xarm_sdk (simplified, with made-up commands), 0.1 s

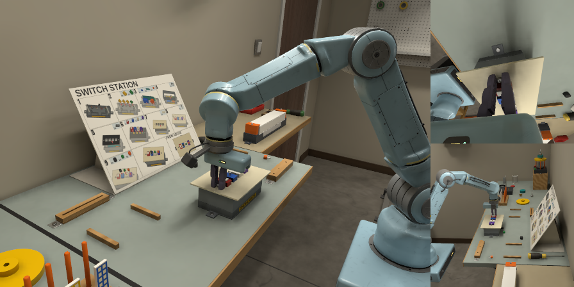R 484 304 80, 0 -1 -100, 100 2 0, 10. Camera 125 903 437, 49 -80 -34, -84 -54 5
arm.set_servo_cartesian([484.2, 303.8, 80.3, 179.8, 0.4, 91.2])
arm.set_gripper_position(113)

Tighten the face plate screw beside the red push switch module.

arm.set_servo_cartesian([487.2, 295.7, 80.3, 180.4, 0.5, 91.0])
arm.set_gripper_position(116)
